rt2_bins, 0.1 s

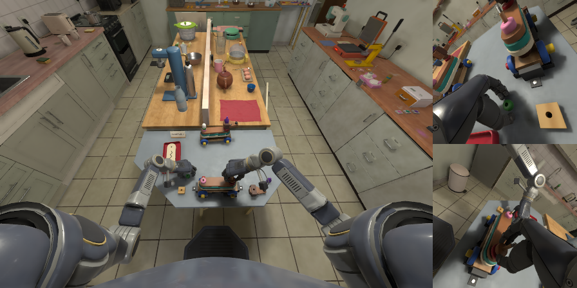R 366 -75 141, 0 5 -100, 6 100 4, 22, tips 15 26 124, 23 63 125, 6 64 125, -10 43 56, -22 42 51. L 437 163 15, 0 0 -100, -37 93 0, 36, tips 15 -22 125, 23 -73 126, 7 -73 125, -10 -40 66, -21 -39 59. Base. Head 0 54. Camera 106 0 794, 58 0 -81, 0 -100 0

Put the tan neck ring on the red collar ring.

0 128 128 127 128 128 128 236 128 128 128 128 128 128 128 128 128 128 128 128 128 128 128 128 128 128 128 128 128 158 128 128 128 128 128 128 128 128 128 128 128 128 128 128 128 128 128 128 128 128
